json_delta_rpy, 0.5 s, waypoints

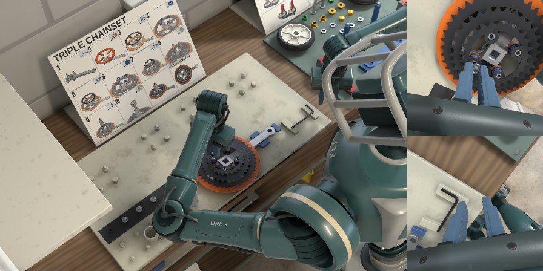R 331 -253 77, 0 -1 -100, -76 -65 0, 23. L 444 102 77, 0 0 -100, -98 -20 0, 9. Base. Camera -178 693 1347, 43 -39 -81, -71 -70 -4

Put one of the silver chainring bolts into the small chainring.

{"left": {"position": {"x": 1.0, "y": 1.7, "z": -11.4}, "rotation": {"roll": 0.4, "pitch": 0.1, "yaw": 0.0}, "grip": 0.00}, "base": {"forward": 0.0, "left": 0.2, "turn_left": 0.0}}
